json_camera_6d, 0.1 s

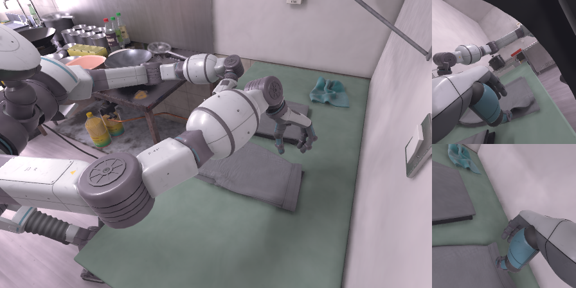R 260 11 811, 8 84 54, 98 -17 11, 50, tips 21 23 153, 30 93 154, 6 93 154. L 10 -125 1051, -10 97 24, 28 -21 94, 41, tips 22 -28 153, 30 -89 154, 6 -90 155. Base. Camera 697, -5 -73 -68
{"right": {"position": [0.260, 0.011, 0.811], "rotation": [-0.186, -0.519, 0.834, 0.979, -0.171, 0.112], "gripper": 0.050, "thumb": [0.021, 0.023, 0.153], "index": [0.030, 0.093, 0.154], "middle": [0.006, 0.093, 0.154]}, "left": {"position": [0.010, -0.125, 1.051], "rotation": [-0.955, -0.159, 0.249, 0.280, -0.208, 0.937], "gripper": 0.041, "thumb": [0.022, -0.028, 0.153], "index": [0.030, -0.089, 0.154], "middle": [0.006, -0.090, 0.155]}, "base": [0.000, 0.000, 0.000]}

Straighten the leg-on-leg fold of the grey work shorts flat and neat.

{"right": {"position": [0.260, 0.011, 0.811], "rotation": [-0.186, -0.519, 0.835, 0.979, -0.171, 0.112], "gripper": 0.050, "thumb": [0.021, 0.022, 0.153], "index": [0.030, 0.093, 0.154], "middle": [0.006, 0.093, 0.154]}, "left": {"position": [0.011, -0.117, 1.058], "rotation": [-0.965, -0.140, 0.222, 0.238, -0.113, 0.965], "gripper": 0.037, "thumb": [0.022, -0.031, 0.153], "index": [0.030, -0.087, 0.154], "middle": [0.006, -0.088, 0.154]}, "base": [0.000, 0.000, 0.000]}
